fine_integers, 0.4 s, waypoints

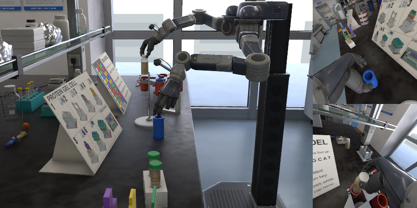R 596 -267 235, 31 14 -94, 65 -76 10, 27, tips 15 26 124, 23 68 125, 5 68 125, -10 43 56, -22 42 51. L 482 509 123, 32 0 -95, -17 -98 -6, 63, tips 15 -8 124, 23 -86 126, 6 -85 125, -10 -40 66, -22 -40 59. Base. Camera 434 1859 545, 4 -96 -28, -100 -4 0
59604,-26710,23504,-28762,-10879,-5368,2709,1519,2562,12412,2277,6786,12514,485,6756,12532,-1044,4257,5597,-2203,4177,5058,48154,50870,12280,-30564,2722,-5047,6289,1525,-777,12401,2334,-8596,12560,587,-8536,12513,-984,-4029,6579,-2153,-3952,5929,0,0,0

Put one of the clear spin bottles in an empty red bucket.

59652,-26863,23447,-28766,-10890,-5484,1235,1819,6662,10512,2072,4631,11758,521,4551,11528,-1019,4242,5623,-2161,4179,5043,48277,50714,12295,-30580,2730,-5034,6281,1528,-766,12400,2333,-8543,12482,583,-8552,12516,-986,-4036,6550,-2133,-3950,5900,5,-6,-3
